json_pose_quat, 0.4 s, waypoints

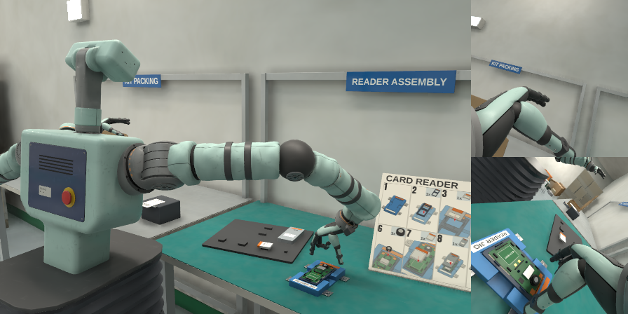R 425 -514 57, 2 0 -100, 15 99 0, 56, tips 13 -8 104, 13 84 105, 5 36 62. L 442 309 375, 62 -76 -23, -76 -49 -44, 81, tips 13 10 103, 18 -89 104, 3 -89 105. Base. Camera -609 -870 566, 83 53 -20, 54 -84 -1
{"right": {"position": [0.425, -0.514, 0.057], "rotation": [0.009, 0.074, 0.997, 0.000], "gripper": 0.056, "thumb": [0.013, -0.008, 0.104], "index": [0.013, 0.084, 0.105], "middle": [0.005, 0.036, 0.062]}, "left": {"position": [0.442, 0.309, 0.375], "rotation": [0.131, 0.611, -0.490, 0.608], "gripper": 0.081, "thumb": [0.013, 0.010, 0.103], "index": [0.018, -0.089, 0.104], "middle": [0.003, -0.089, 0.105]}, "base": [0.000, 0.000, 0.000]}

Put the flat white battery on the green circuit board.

{"right": {"position": [0.430, -0.488, 0.061], "rotation": [0.038, -0.036, 0.999, 0.004], "gripper": 0.033, "thumb": [0.013, 0.008, 0.105], "index": [0.012, 0.071, 0.106], "middle": [0.005, 0.037, 0.062]}, "left": {"position": [0.442, 0.310, 0.375], "rotation": [0.130, 0.611, -0.490, 0.608]}}
